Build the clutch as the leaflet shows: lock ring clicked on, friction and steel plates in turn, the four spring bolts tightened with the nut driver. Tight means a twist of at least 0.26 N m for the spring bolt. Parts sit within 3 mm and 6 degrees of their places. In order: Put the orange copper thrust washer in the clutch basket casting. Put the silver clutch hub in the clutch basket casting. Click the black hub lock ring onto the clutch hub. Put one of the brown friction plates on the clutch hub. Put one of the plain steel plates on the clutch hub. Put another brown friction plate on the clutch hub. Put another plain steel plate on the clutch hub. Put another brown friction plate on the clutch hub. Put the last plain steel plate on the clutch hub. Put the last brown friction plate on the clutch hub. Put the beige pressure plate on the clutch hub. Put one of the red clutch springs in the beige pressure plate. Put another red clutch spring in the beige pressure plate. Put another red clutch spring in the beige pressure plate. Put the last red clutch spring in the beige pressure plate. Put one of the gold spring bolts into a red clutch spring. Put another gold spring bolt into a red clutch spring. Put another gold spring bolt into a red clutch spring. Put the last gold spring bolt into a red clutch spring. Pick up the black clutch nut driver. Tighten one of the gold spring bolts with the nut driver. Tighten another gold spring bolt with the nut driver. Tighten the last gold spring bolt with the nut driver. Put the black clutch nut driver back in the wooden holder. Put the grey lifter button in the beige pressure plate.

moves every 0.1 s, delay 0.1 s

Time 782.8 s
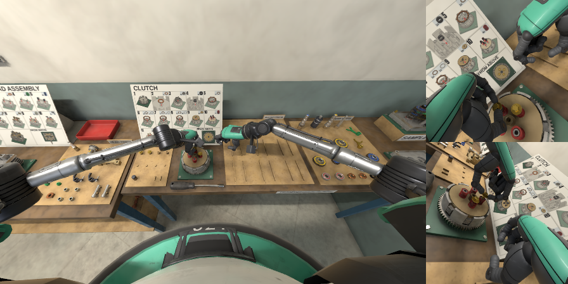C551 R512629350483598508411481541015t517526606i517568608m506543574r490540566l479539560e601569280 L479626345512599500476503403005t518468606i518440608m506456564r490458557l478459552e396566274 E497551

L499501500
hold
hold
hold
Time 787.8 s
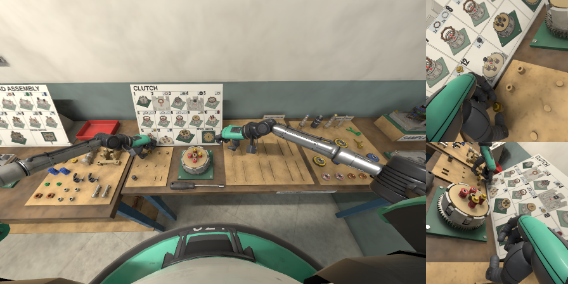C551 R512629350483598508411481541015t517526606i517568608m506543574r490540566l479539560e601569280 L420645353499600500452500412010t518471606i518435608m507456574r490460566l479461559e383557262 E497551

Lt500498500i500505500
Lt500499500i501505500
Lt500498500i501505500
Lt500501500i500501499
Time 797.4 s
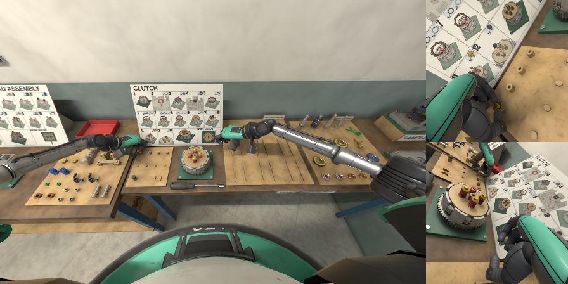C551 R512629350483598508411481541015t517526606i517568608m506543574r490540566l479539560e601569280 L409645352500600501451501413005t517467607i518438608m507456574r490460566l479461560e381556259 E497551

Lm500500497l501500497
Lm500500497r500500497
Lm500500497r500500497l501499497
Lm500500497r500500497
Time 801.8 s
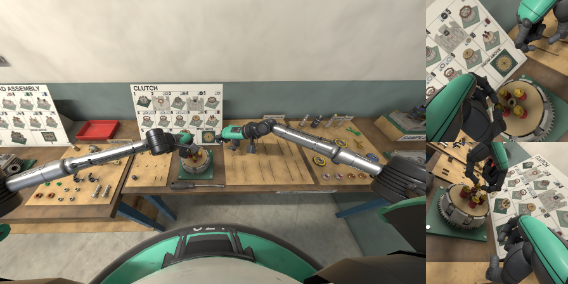C551 R512629350483598508411481541015t517526606i517568608m506543574r490540566l479539560e601569280 L473625340507600501476502403003t518466605i519440608m507455565r490458558l479459552e391564271 E497551

L498505499
L498505498
L499505498
L500504498
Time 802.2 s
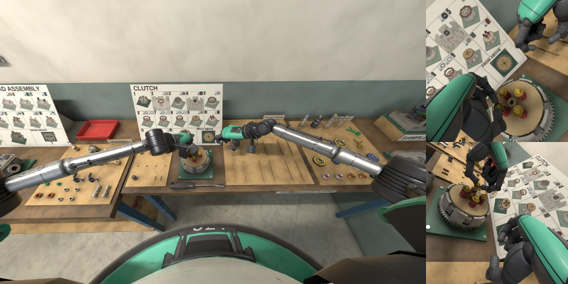C551 R512629350483598508411481541015t517526606i517568608m506543574r490540566l479539560e601569280 L472625340507600501476502403003t518466605i519440608m507455565r490458558l479459552e391563271 E497551

hold
L500505498
hold
L501505499
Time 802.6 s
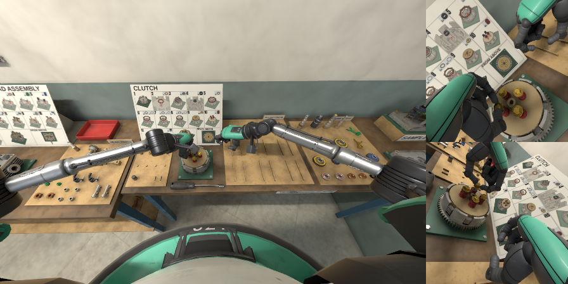C551 R512629350483598508411481541015t517526606i517568608m506543574r490540566l479539560e601569280 L473625340507600501476502403003t518466605i519440608m507455565r490458558l479459552e391564271 E497551

hold
L500505500
hold
L499504501
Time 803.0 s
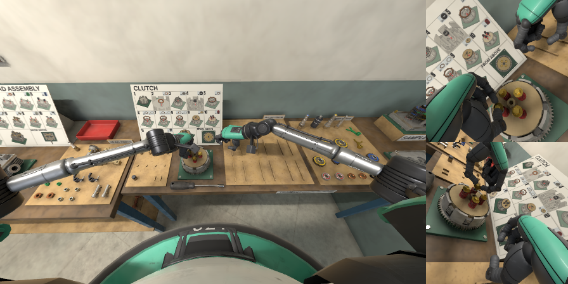C551 R512629350483598508411481541015t517526606i517568608m506543574r490540566l479539560e601569280 L473626340507600501476502403003t518466605i519440608m507455565r490458558l479459552e392564271 E497551

L499505501
L499506500
L499507498
hold
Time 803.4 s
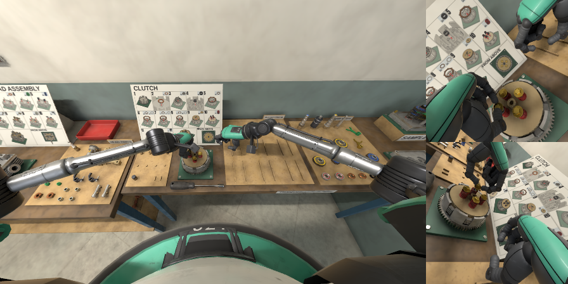C551 R512629350483598508411481541015t517526606i517568608m506543574r490540566l479539560e601569280 L473626340507600501476502403003t518466605i519440608m507455565r490458558l479459552e391564271 E497551

hold
hold
L499503499
L499500499
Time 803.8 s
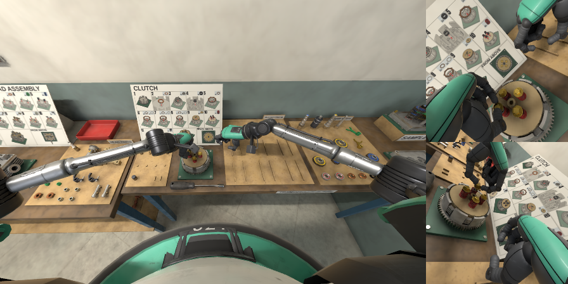C551 R512629350483598508411481541015t517526606i517568608m506543574r490540566l479539560e601569280 L473626340507600501476503403003t518466605i519440608m507455565r490458558l479459552e391564271 E497551

L499497499
L499494499
L500494500
hold
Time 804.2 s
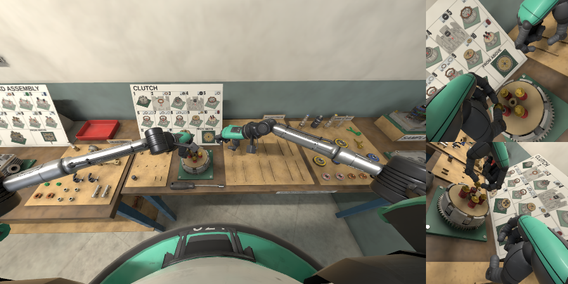C551 R512629350483598508411481541015t517526606i517568608m506543574r490540566l479539560e601569280 L473624339506600500476502403003t518466605i519441609m507455565r490458558l479459552e391563270 E497551

hold
L500500500
L500500500499500500500
L500500500494500501500
L501500501489500501500
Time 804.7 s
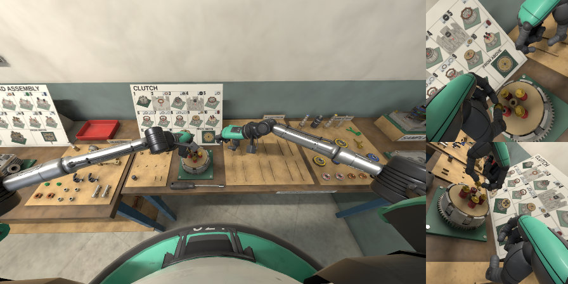C551 R512629350483598508411481541015t517526606i517568608m506543574r490540566l479539560e601569280 L473624339506600500476501403003t518466605i519441609m507455565r490458558l479459552e391563271 E497551

L501500501486500501500
L501500501486500501500
L501500501487500501500
L501501500489500501500e507495511
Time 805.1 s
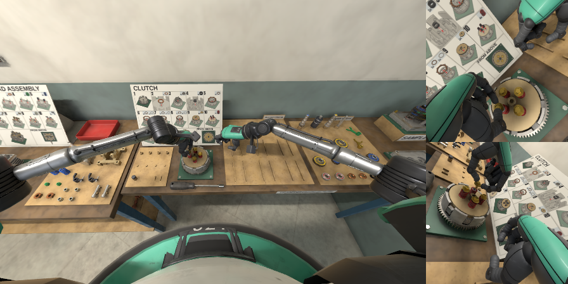C551 R512629350483598508411481542015t517526606i517568608m506543574r490540566l479539560e601569280 L473624339505598479476481405003t518466605i519441609m507455565r490458558l479459552e395562277 E497551

L501501499494500500500
L500500500498500500500
hold
hold
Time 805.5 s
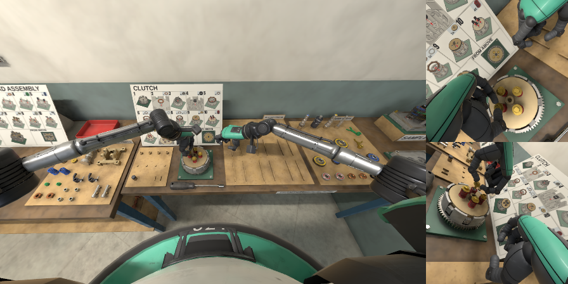C551 R512629350483598508411481541015t517526606i517568608m506543574r490540566l479539560e601569280 L473624338504596472476473407003t518466605i519441609m507455565r490458558l479459552e396561278 E497551

L500502500
L500504499
L500505499
L500504500t501498500i501505497
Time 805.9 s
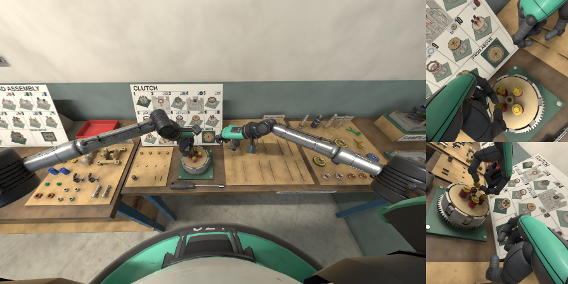C551 R512629350483598508411481541015t517526606i517568608m506543574r490540566l479539560e601569280 L473625338504596471476473407003t518466605i519441609m507455565r490458558l479459552e396561278 E497551

L500503500
hold
hold
hold
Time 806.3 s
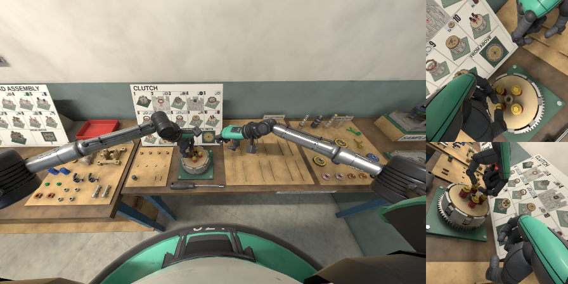C551 R512629350483598508411481541015t517526606i517568608m506543574r490540566l479539560e601569280 L473626338504596472476473407003t518467607i519442608m507455565r490458558l479459552e397561278 E497551

L500501500t500495497i500504498m500500501r500500501l500500501
L500502500i500503498
Lt500499499i500501499
Lt500502501i501500500m500500499r500500499l500500499
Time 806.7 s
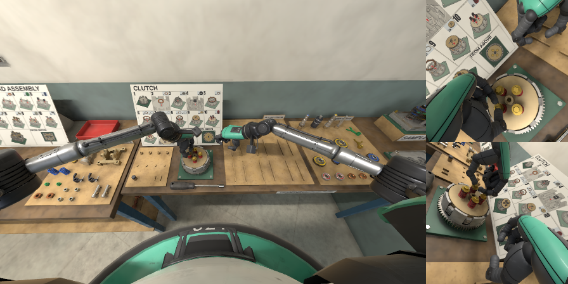C551 R512629350483598508411481541015t517526606i517568608m506544574r490540566l479539560e601569280 L473627339504596472476473407002t518466606i518442608m507455565r490458558l478459553e397562278 E497551

Lt500503501i500499499m500500499l500500499
Lt500504501i500498499
Lt500504501i500497500
Lt500506500i500493500m500500502r500500501l500500501
